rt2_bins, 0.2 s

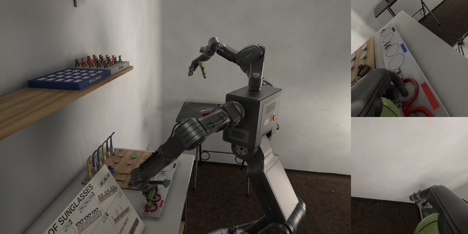R 481 -177 452, 0 0 -100, 100 0 0, 96, tips 15 -12 123, 21 106 124, 4 106 125, -13 107 122, -28 104 102. L 224 498 12, -2 -2 -100, -48 88 -1, 18, tips 17 -24 107, 17 -70 107, 6 -44 74, -10 -40 66, -22 -39 59. Base. Camera -480 1206 782, 60 -73 -34, -77 -64 1

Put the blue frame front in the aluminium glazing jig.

0 128 128 128 128 128 128 0 128 128 128 128 128 128 128 128 128 128 128 128 128 128 128 133 128 140 128 127 127 204 128 129 128 128 128 128 128 128 128 128 128 128 129 128 129 128 128 128
